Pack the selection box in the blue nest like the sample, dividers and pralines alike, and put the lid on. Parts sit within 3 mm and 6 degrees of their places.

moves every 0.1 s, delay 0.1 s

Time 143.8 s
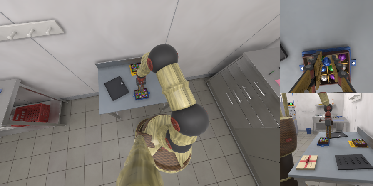C568 R504731359499600500599501511022e522569312

R503507498
hold
R501500499
hold
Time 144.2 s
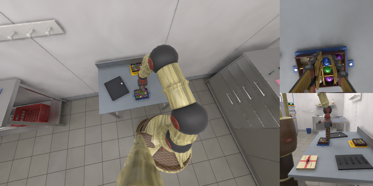C568 R506734358500600500599500511022e523571313

hold
hold
R500498499
hold
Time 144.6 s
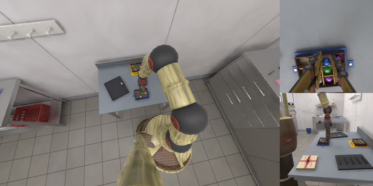C568 R506734358500600500599500511022e523571314

R500498500
hold
hold
hold
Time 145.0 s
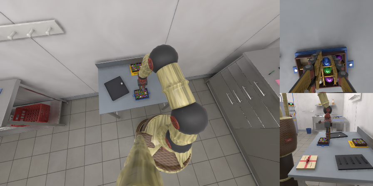C568 R506734358500600500599500511022e523572314

R501498497
hold
hold
hold
R501499499500500500511
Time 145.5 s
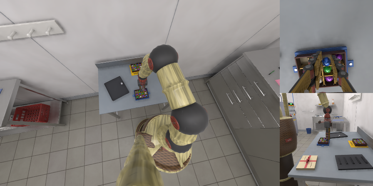C568 R506734358500600500599500511022e523571314

hold
hold
hold
hold
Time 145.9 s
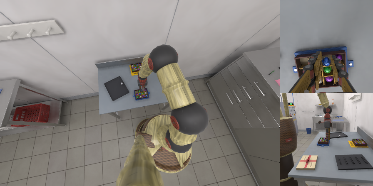C568 R506734358500600500599500511025e523572314

hold
R500497499
R496493501500502500500
R488489504500504500500
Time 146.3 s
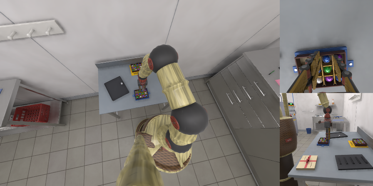C568 R506734358500600499599500511034e523571314

R473490511500508500500
R458494517501513500500
R448498522501516500500
R444499523500517501500
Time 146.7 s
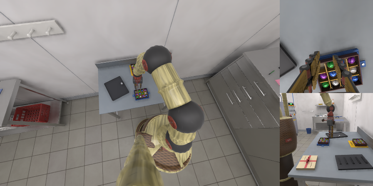C568 R492731364501600500600499496034e517572314

R443498523500518501500
R444498523501518501500
R445498523501517501500
R447498522500516501500
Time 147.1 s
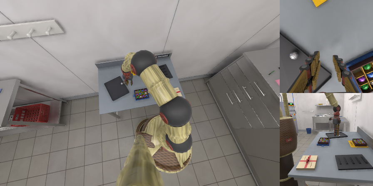C568 R469731374501600500596499470034e505580316

R454499519500514501500
R463501515501512501500
R477504509501508501500
R489505504501504501500
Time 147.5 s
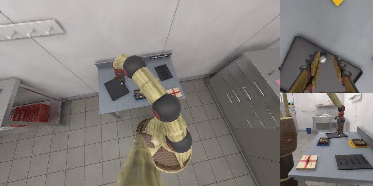C568 R450732382500600500588499452034e496590318

R498504500
hold
hold
hold
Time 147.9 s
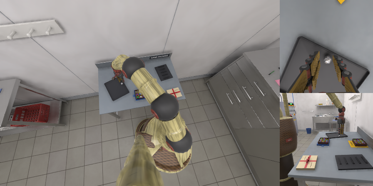C568 R448734383500600500587500451034e494593319

hold
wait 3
R500498494
R498498489
R497497487
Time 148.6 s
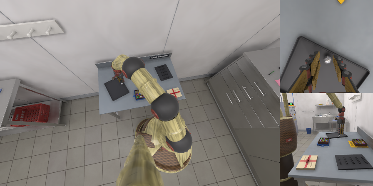C568 R448734382500600500587500451034e494593319

R497497489
R498498493
hold
hold
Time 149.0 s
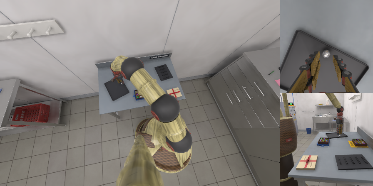C568 R447734379500600500587500451034e493591318

hold
R502506499
R501513498
R501515498
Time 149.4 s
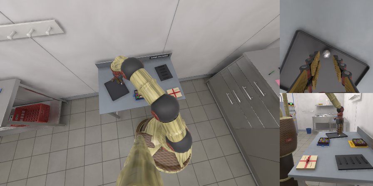C568 R447735379500600500587500451034e493592318

R500510500
R501504499
hold
hold
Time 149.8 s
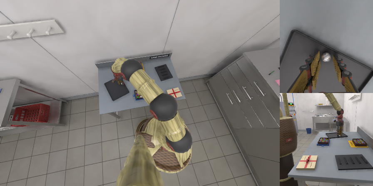C568 R447740378500600500587500451034e492596319

hold
R501499499500500500486
hold
hold
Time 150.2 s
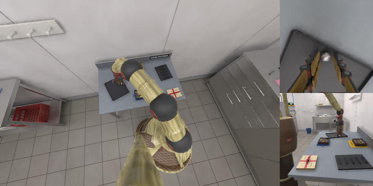C568 R447740379500600500587500451034e492596319

hold
hold
hold
R500496499
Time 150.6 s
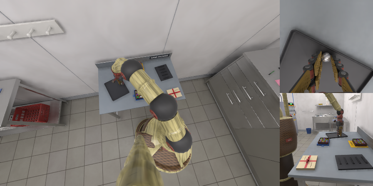C568 R447740379500600500587500451023e492596319

R500490499
R502482498
R510474493
R520472487
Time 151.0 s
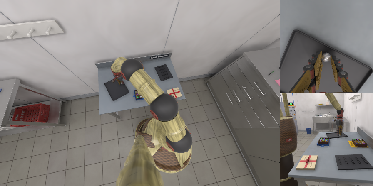C568 R447737378500600500587500451022e493593318

R533479479
R543490473
R549497469
R549498470
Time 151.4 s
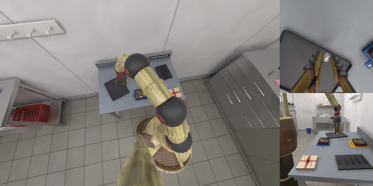C568 R460729371499600500587501451022e500581314

R548498470
R546498471
R541500474
R534502478
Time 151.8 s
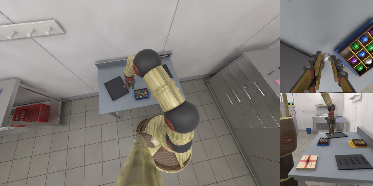C568 R479729359499600500587501451022e509572309

R523505485
R514507490
R506507495
R502506497
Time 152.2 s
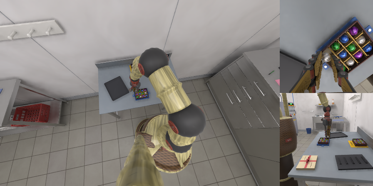C568 R489732353499600500587501451022e513570309

R501503499
hold
hold
hold
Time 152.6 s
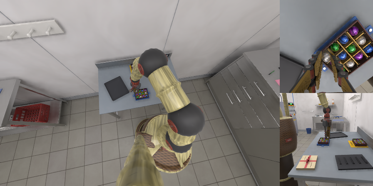C568 R490734352500600500587500451022e513572310

R501498498500500500513
hold
hold
hold
hold
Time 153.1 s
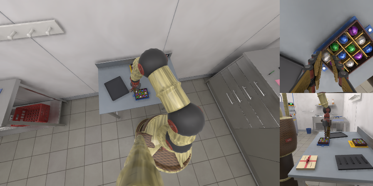C568 R490734352500600500587500451026e513572310

hold
R502494500
R504486500
R515478504
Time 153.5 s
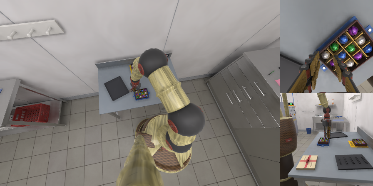C568 R491734352500600500587500451035e514571309

R532475509
R542477512
R542481512
R533486510
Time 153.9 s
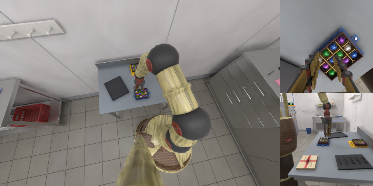C568 R504724356499600500587501451035e525563308

R523491506
R512494503
R505496500
hold
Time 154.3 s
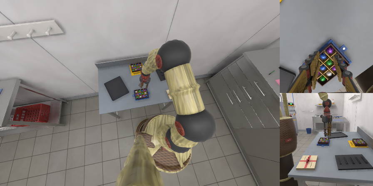C568 R512721359499600500587500451035e528562308

hold
hold
R509499498500503500500
R518500497500505500500
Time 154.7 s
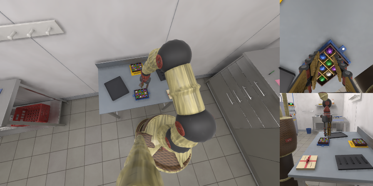C568 R512721359500600500587500451035e529561308

R532502495500508500500
R544503494500512500500
R553503493500514500500
R557503493501515499500
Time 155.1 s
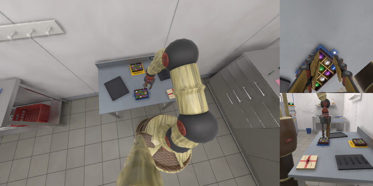C568 R525722357500600499580500441035e536561308

R558504492500516499500
R558504491500516499500
R558504493500516499500
R558504493500516499500
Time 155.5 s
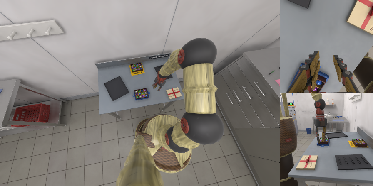C568 R548724355499600500565500424035e549561309

R558504493500516499500
R558504492500515499500
R556504492500515499500
R554504493500515499500
